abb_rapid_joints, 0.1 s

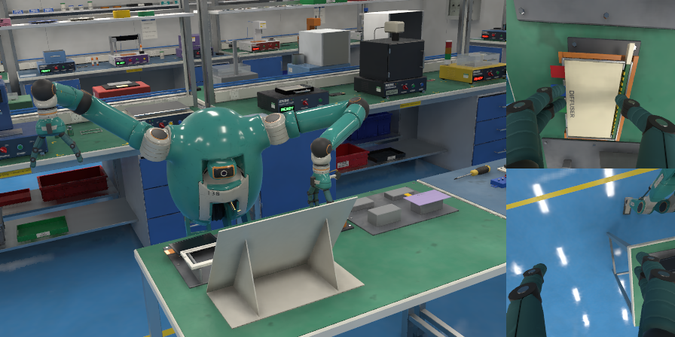R joints 89 146 -56 98 -57 106 77, 222 -575 323, 1 0 -100, 0 100 0, 126, tips 0 -75 146, 12 74 147, -12 74 147. L joints 101 98 -81 132 -84 76 66, 375 303 61, -2 0 -100, 99 17 -2, 72, tips 0 45 145, 12 -44 147, -12 -44 147. Torso joints 404. Base. Camera 1967 -358 824, -91 24 -33, 27 96 -5
T_ROB_R: MoveAbsJ [89.0,146.1,-55.9,98.3,-56.8,105.6,76.6], vmax, fine, tool0;
T_ROB_R: g_MoveTo 126.1;
T_ROB_R: Set_thumb [0.0,-74.9,145.6];
T_ROB_R: Set_index [11.5,73.7,146.7];
T_ROB_R: Set_middle [-11.5,73.7,146.7];
T_ROB_L: MoveAbsJ [100.6,98.0,-81.4,132.1,-84.5,75.6,66.3], vmax, fine, tool0;
T_ROB_L: g_MoveTo 72.3;
T_ROB_L: Set_thumb [0.0,45.1,145.3];
T_ROB_L: Set_index [11.5,-44.3,146.7];
T_ROB_L: Set_middle [-11.5,-44.3,146.6];
Set_torso [403.8];
Set_base [0.0,0.0,0.0];

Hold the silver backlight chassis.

T_ROB_R: Set_index [11.5,73.6,146.8];
T_ROB_R: Set_middle [-11.5,73.6,146.8];
T_ROB_L: MoveAbsJ [101.3,98.7,-80.7,132.0,-83.2,76.6,65.5], vmax, fine, tool0;
T_ROB_L: g_MoveTo 72.2;
T_ROB_L: Set_thumb [0.0,44.8,145.6];
T_ROB_L: Set_index [11.5,-43.5,146.7];
T_ROB_L: Set_middle [-11.5,-45.3,146.6];
Set_base [-0.1,0.1,0.0];
